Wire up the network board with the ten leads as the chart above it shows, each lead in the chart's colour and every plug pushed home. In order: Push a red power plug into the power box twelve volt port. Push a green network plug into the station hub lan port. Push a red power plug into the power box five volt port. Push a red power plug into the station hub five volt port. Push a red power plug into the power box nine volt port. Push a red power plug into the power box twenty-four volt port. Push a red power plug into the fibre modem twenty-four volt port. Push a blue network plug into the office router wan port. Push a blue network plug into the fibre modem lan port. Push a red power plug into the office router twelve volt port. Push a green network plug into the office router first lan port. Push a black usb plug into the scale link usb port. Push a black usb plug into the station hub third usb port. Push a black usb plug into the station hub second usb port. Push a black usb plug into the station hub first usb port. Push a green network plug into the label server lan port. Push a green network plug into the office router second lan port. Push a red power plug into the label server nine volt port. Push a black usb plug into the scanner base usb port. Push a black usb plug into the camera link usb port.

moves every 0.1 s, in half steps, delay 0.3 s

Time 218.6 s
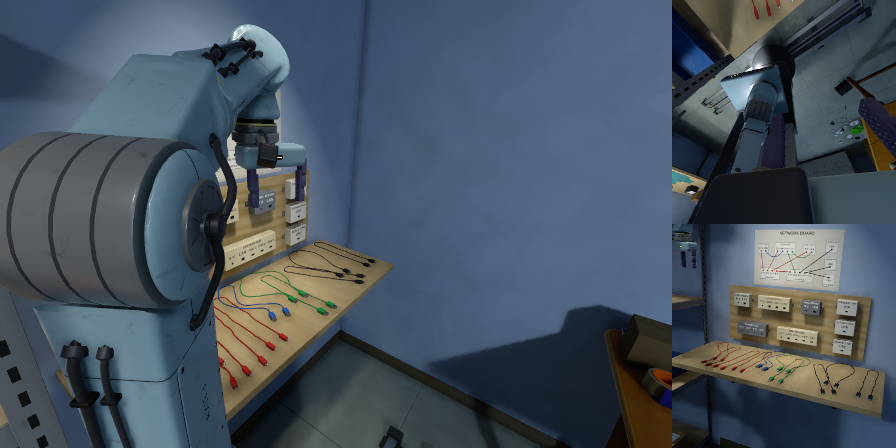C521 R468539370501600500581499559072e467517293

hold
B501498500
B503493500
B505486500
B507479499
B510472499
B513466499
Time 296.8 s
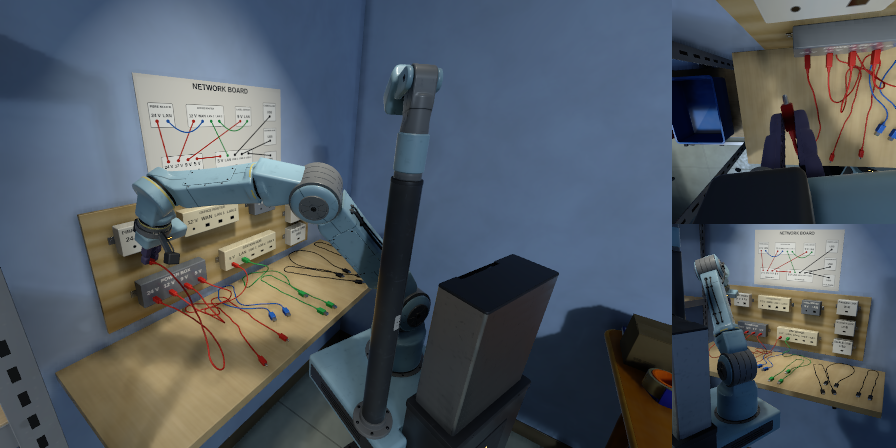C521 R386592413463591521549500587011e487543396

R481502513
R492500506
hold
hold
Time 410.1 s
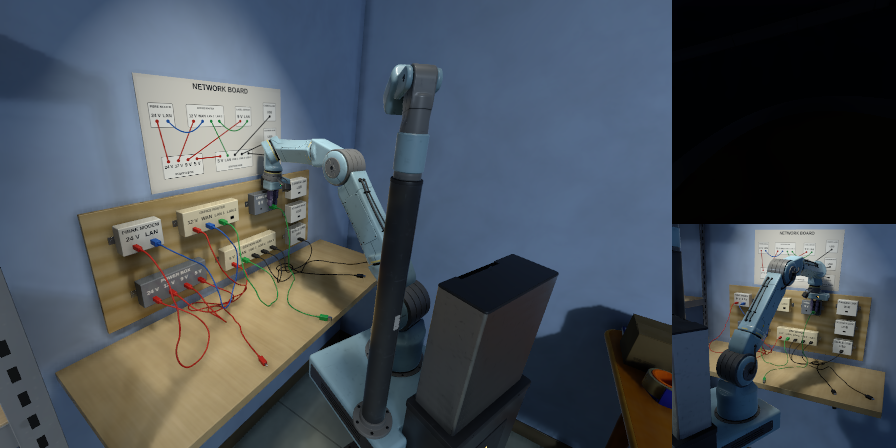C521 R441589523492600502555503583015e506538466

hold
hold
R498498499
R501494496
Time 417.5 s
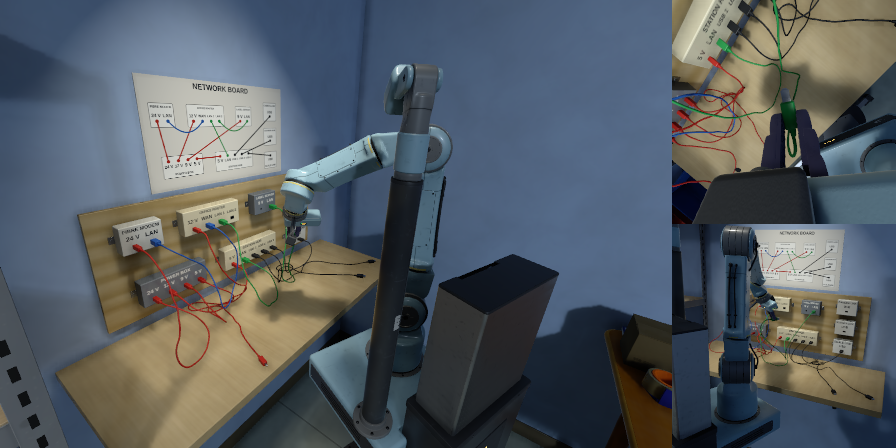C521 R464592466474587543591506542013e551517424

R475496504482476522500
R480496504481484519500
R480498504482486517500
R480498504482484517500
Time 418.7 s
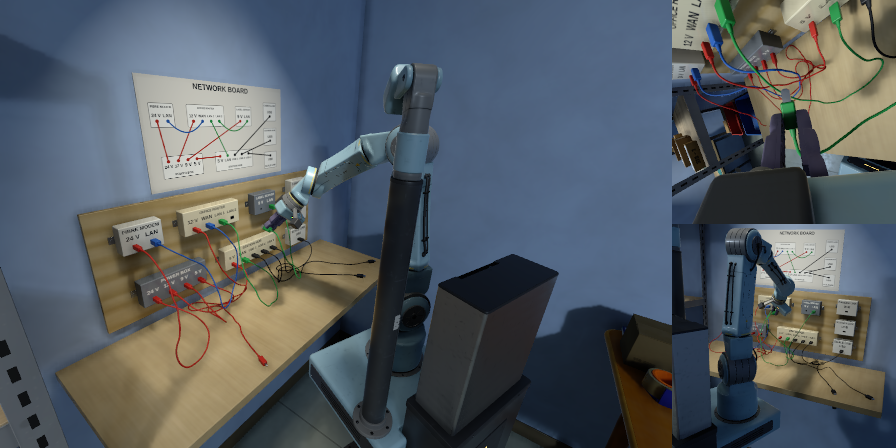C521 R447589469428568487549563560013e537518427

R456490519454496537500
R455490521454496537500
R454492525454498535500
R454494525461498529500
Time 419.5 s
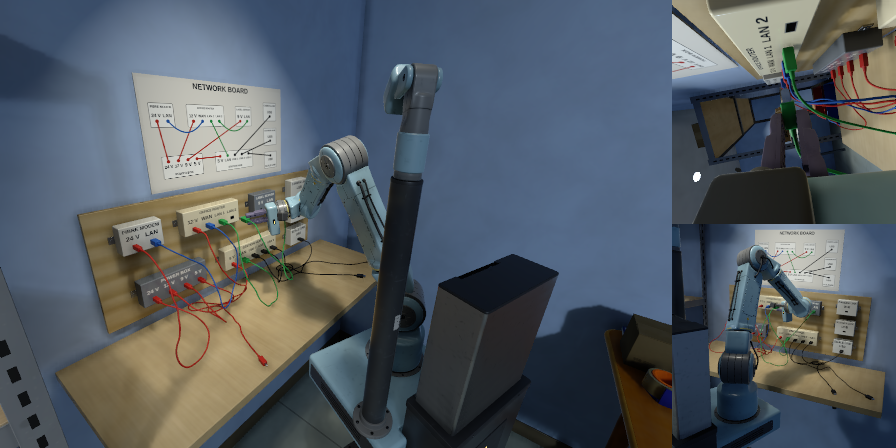C521 R428585478410508457506600508013e500532441

R490500505497500501500
R496500501
hold
hold
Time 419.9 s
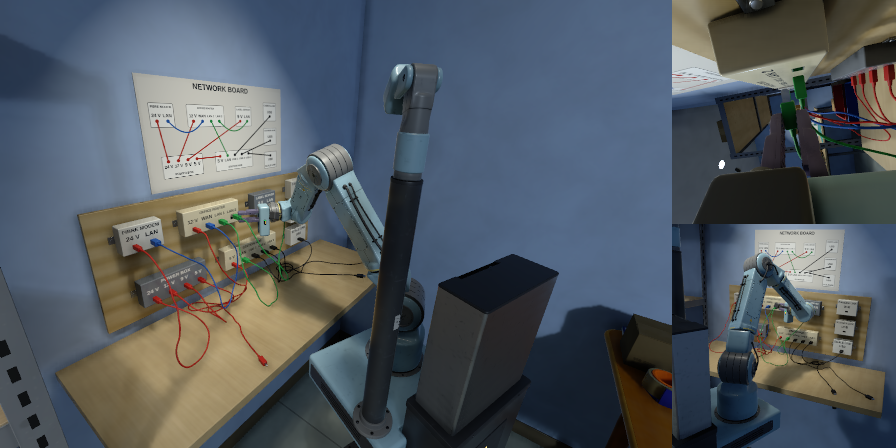C521 R422586481410500456500600500013e495536445

hold
hold
hold
R501502503
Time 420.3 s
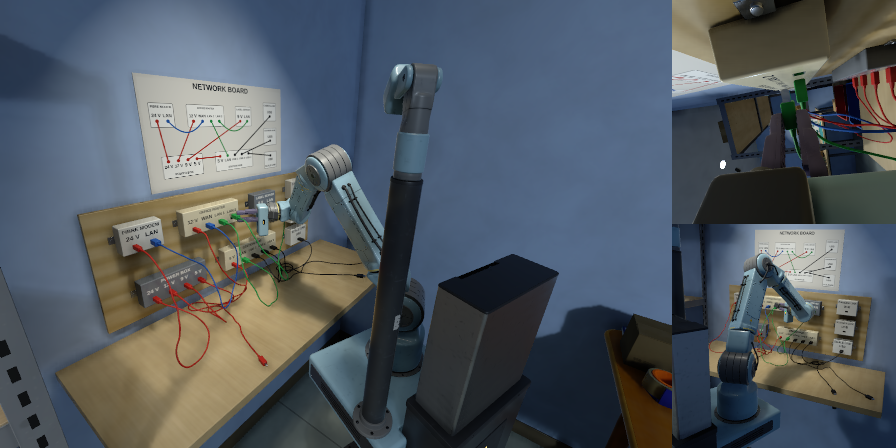C521 R422586481410500456500600500013e495536445

R501504504
R503506505
R503508505
R503508505
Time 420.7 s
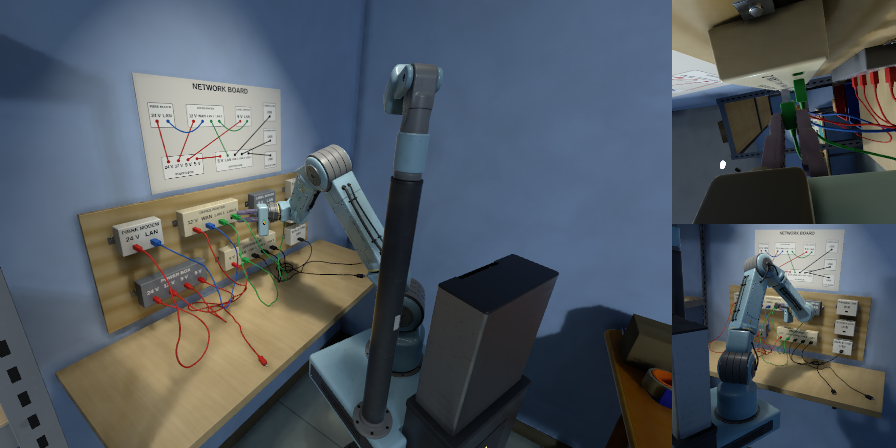C521 R422586482410500456500600500013e495536445

R501508504
R501506504500498500500
R500506506
R499508508
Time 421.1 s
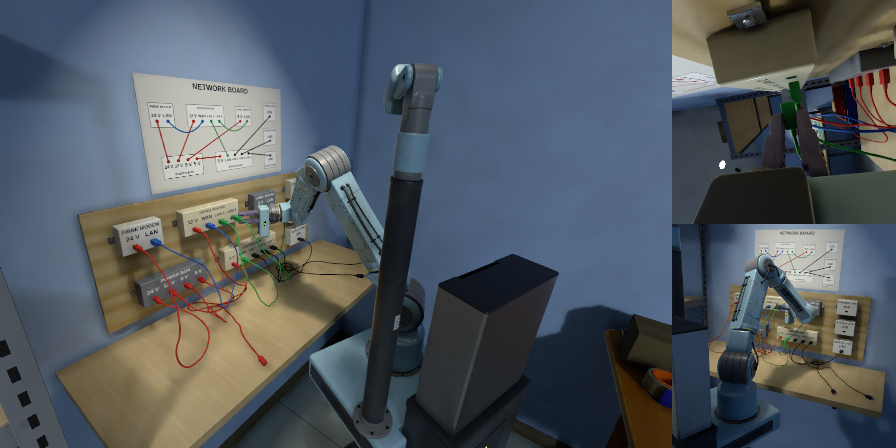C521 R423588483410500456500600500013e494537446

R500506506
R498504506
R494504506
R491502508
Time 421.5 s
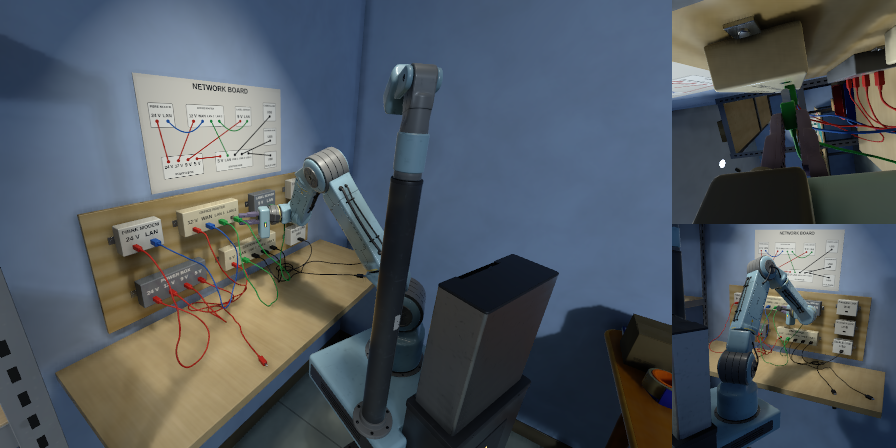C521 R423589484410500456500600500013e493538448

R492500506
R492498506
R489500507
R489500507
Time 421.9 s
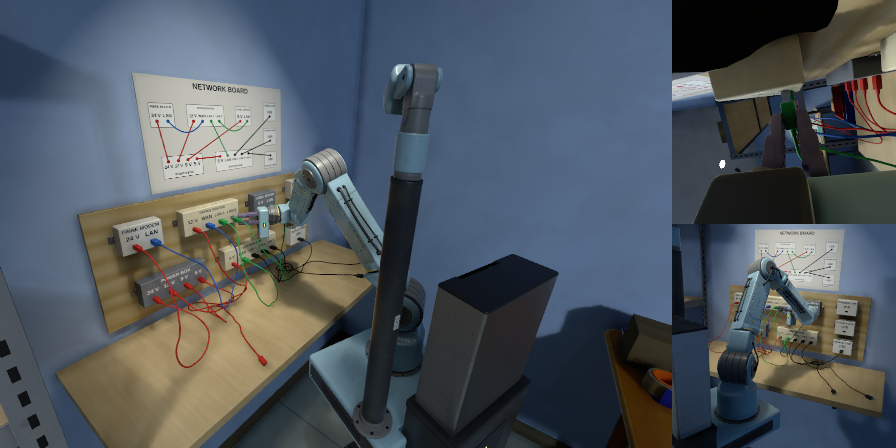C521 R421590486410500455500600500013e492539449

R489500507
R487500508
R484500511
R484502511499502502500
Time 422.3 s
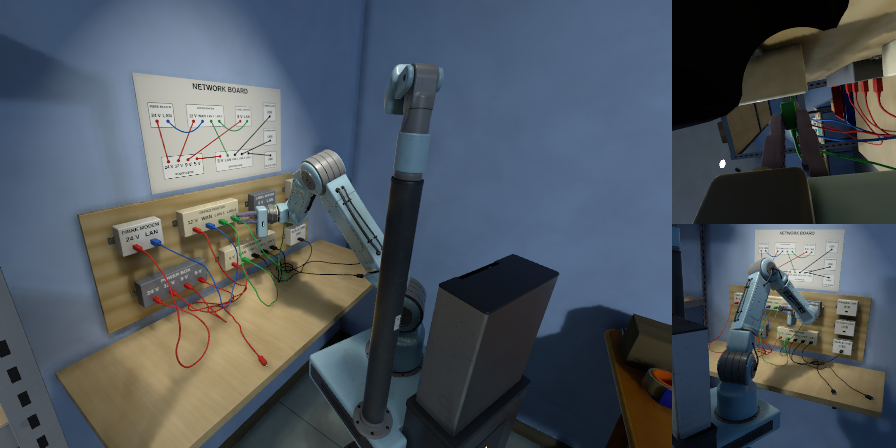C521 R420590487411500455500600500013e491540450

R484500511
hold
R487500508
R490502505
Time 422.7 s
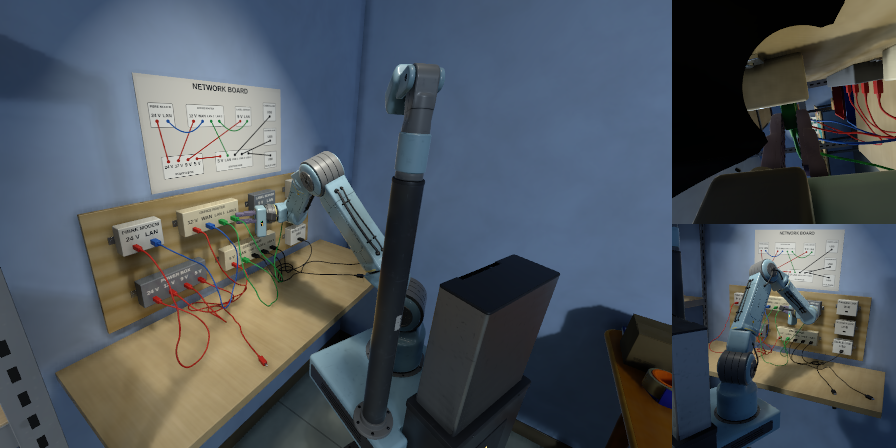C521 R419590487412500453500600499013e490541451

R495502503
R497500501
hold
hold
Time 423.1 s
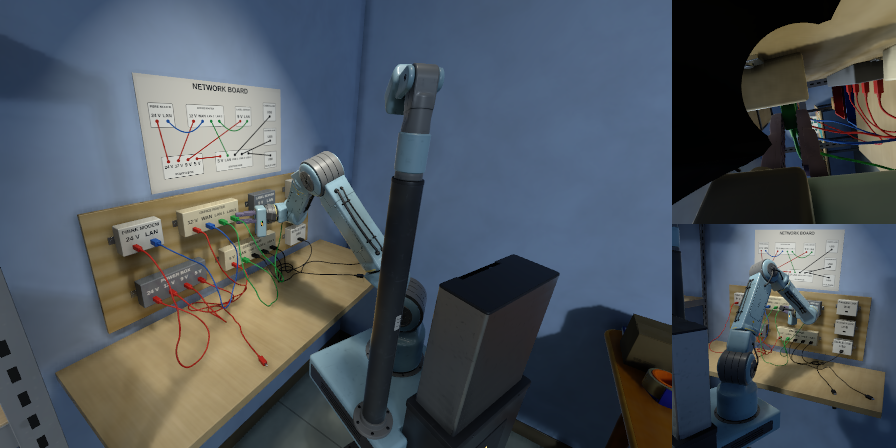C521 R419590487411499454499600499013e491541451

hold
hold
hold
R497500501500502500510
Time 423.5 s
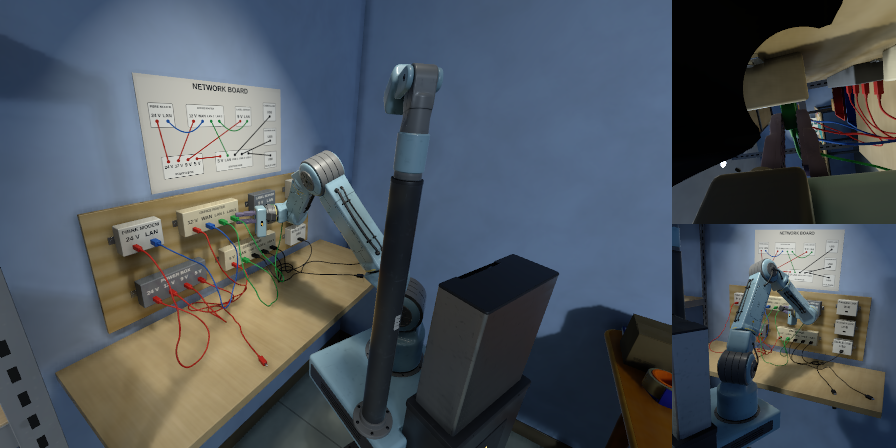C521 R419590487411499455500600500013e491541450

R499500502500502500508
hold
R504498501
R512498502
R527500503503500499500
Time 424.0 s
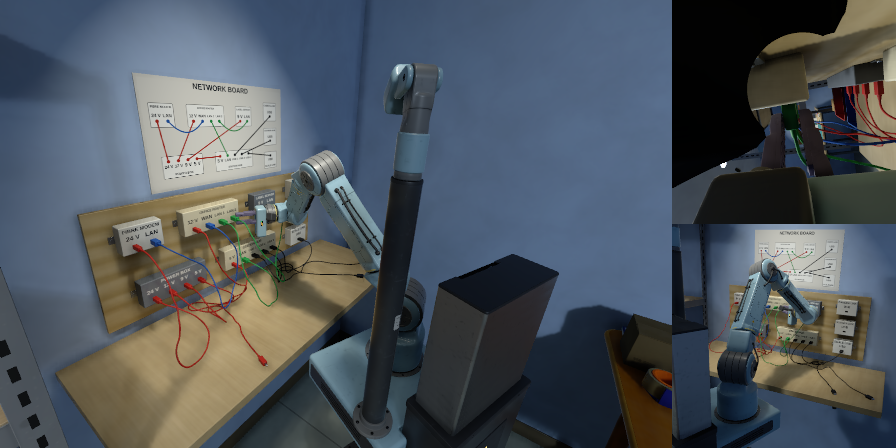C521 R419590487411499455500600500021e491541450

R551502494511500491500
R569504483523500482500
R568508472535500472500e551454449
R557512468544500462497e553454431
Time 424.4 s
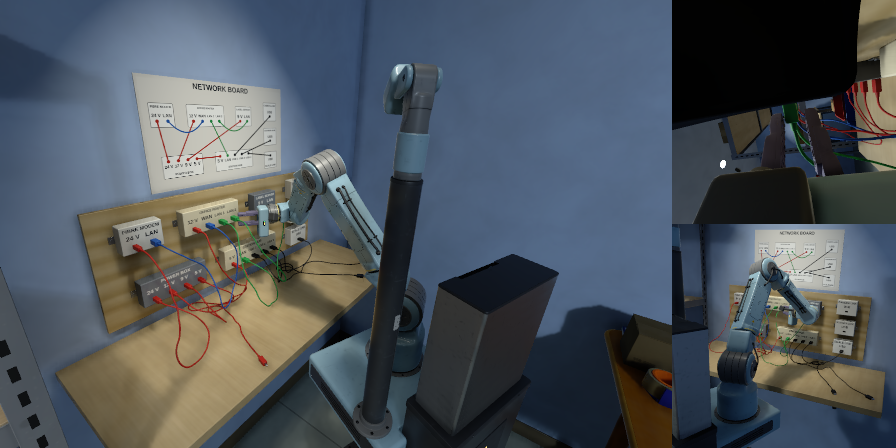C521 R423590488410502455501600501021e495537450

R548512463549498460500e561454423
R546512465549500460500
R537512466547502461500
R532510468541502465500
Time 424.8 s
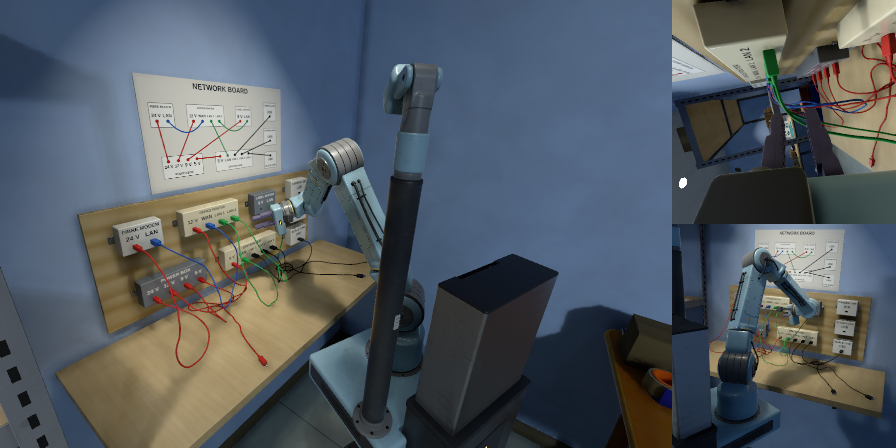C521 R437591482415534460523593529018e507527436

R528510472536502468500
R523510476530506472500
R518506477527508475500
R518506478525510477500
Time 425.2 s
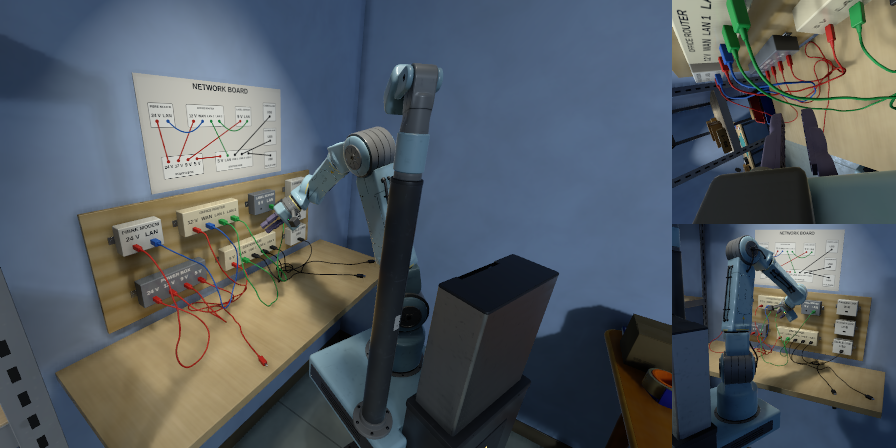C521 R445594475428566478546569556018e525520426

R515506482522510478500
R511504485516512482500
R509504486514514484500
R511504487511516485500
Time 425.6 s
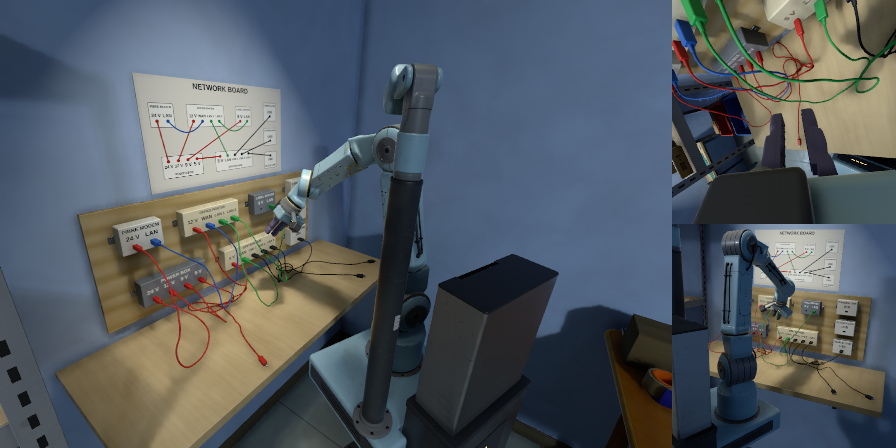C521 R450595470440580497560547565018e539518426

R511504487511516485500
R511504487513516485500
R512504483514520484500
R513504481513528481500
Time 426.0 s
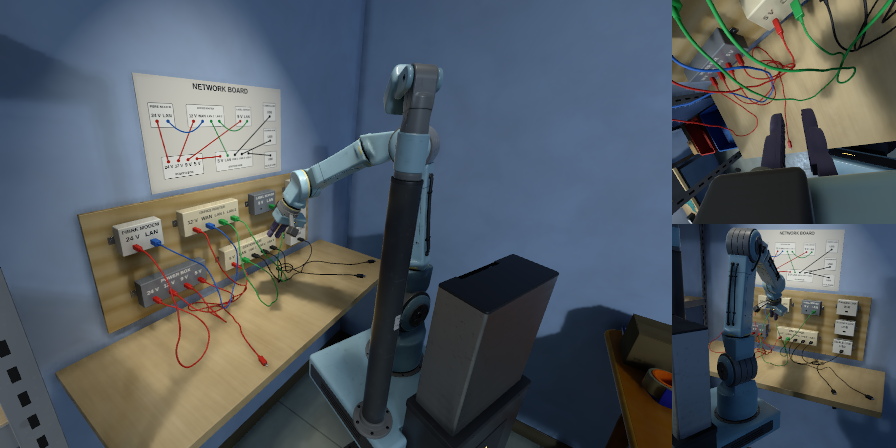C521 R452595467451586512571532562018e545517428

R515504480511534480500
R516506478510536482500
R520506466508552482500
R522508453504568480500
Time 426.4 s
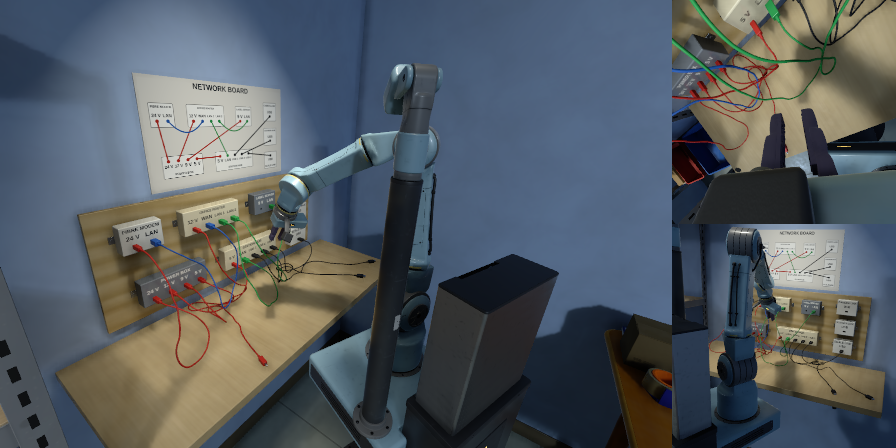C521 R455596463465590528584517551018e544517427

R523512444503578484500
R520514439501582490500e446508454
R519514437499584496500e448510453
R517516436499584497500e453512457
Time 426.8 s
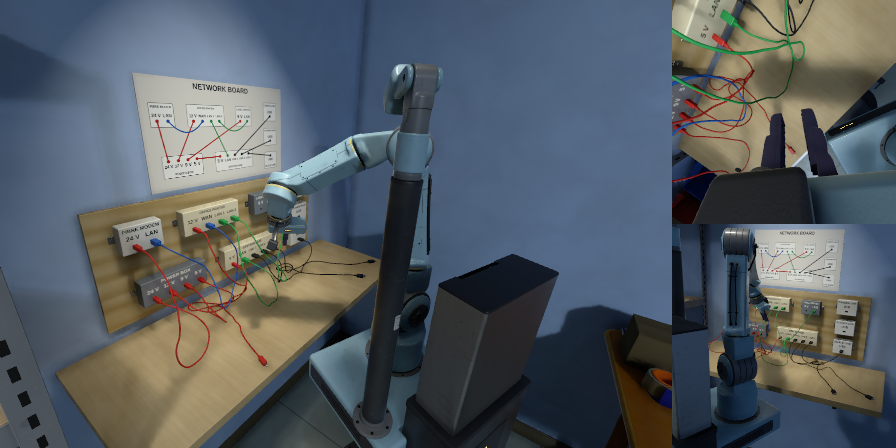C521 R459598454493591541599503511018e535518420

R515518437498584499500e454516460
R511522436498582499500
R509524435498582499500
R506526439498582499500
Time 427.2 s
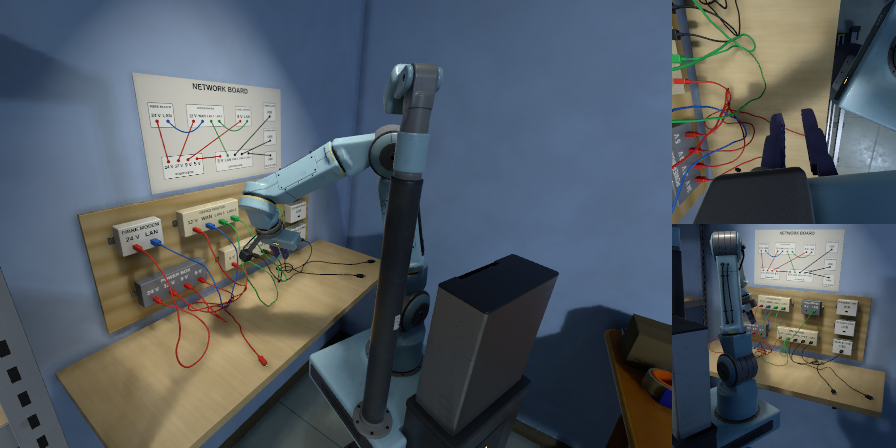C521 R463601441521590537587501450018e525521411

R504530438498584499500
R501534439498584499500
R497538444497584501500
R494542448497582501500e470518469
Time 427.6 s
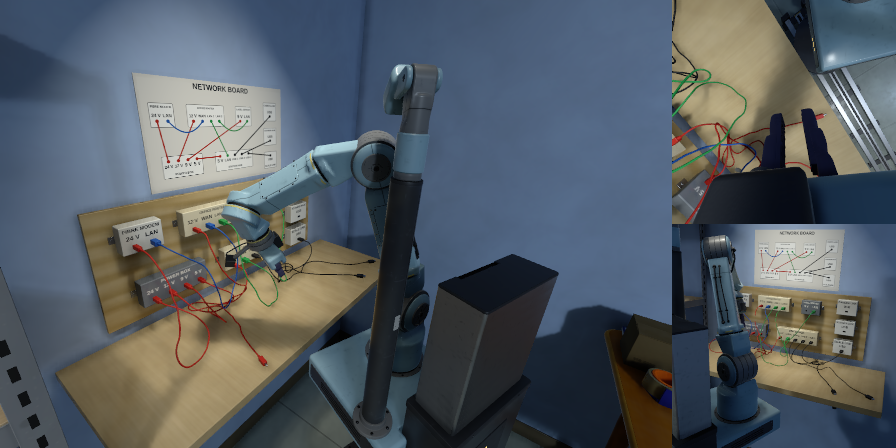C521 R465606427539590518541501409018e517524404

R491548451498582499500
R489556456497582501500
R486572466497574501500
R482586471497560501500e445550437
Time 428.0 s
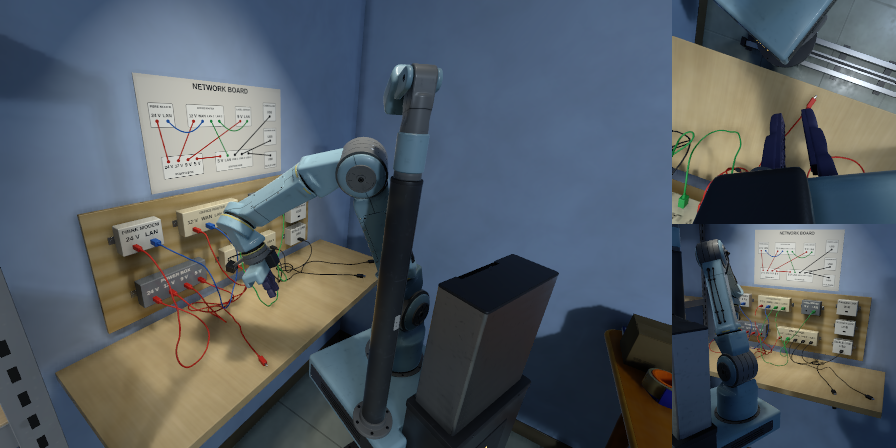C521 R465615415542590492479501402018e510528397

R481598481499538502500e432568427
R485600493501516503500e431568447
R489584503e442556472
R492562504
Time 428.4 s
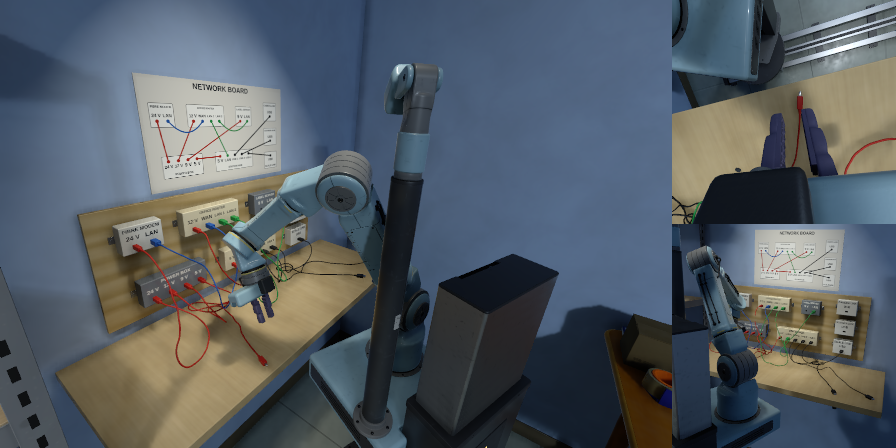C521 R462632408533590472435501424018e498539385

R495536503
R497516501
R498506499
hold
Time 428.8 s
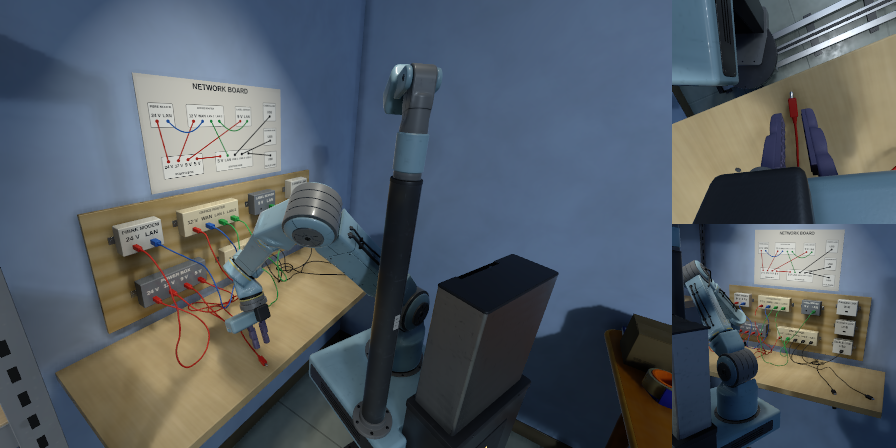C521 R460649408532590472432501427018e488548381

hold
hold
R502504501500502500500
R502512501500504500500
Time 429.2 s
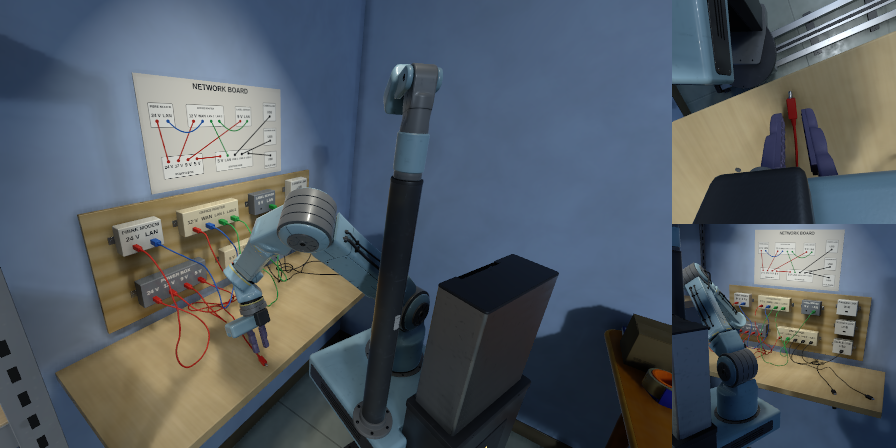C521 R459650408531591472432500427018e488549381

R502522501500508500500
R500532500500510500500
R500534500500508500500
R500532500
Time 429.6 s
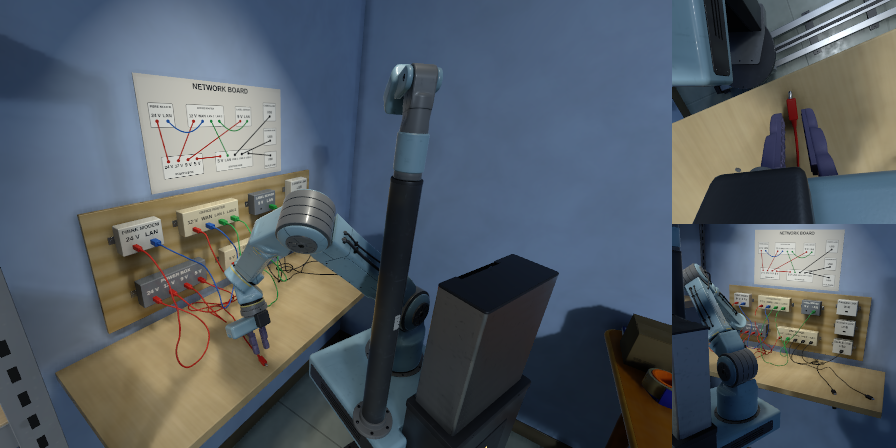C521 R460653408530591470430500429018e486550381

R500520500
R500510500500500500482
hold
hold
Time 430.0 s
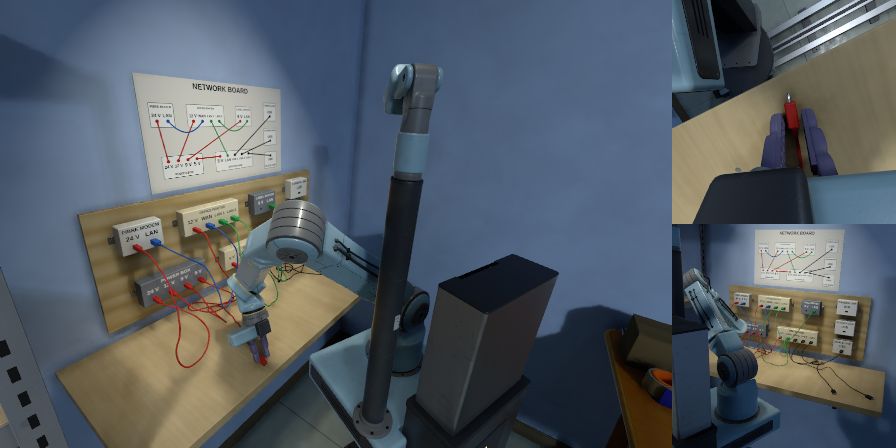C521 R460659408529591469427500432018e483555380

hold
hold
hold
hold
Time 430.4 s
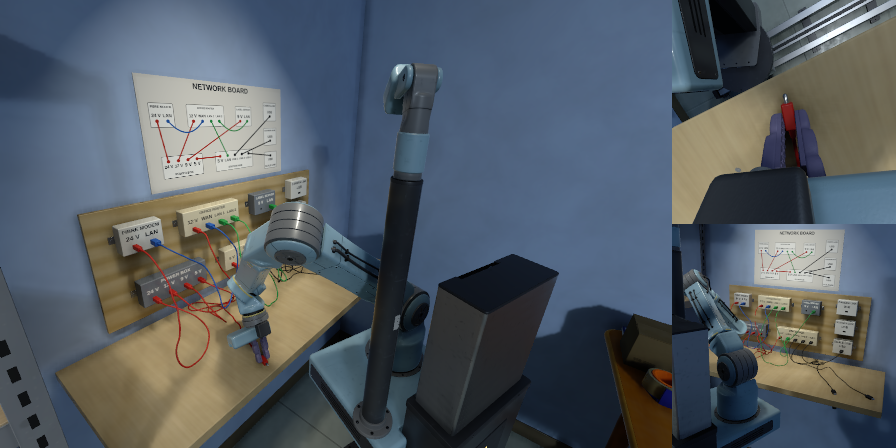C521 R460659408529591469427500432011e482555379

hold
R501490498
R503472497
R509438497
R514406496
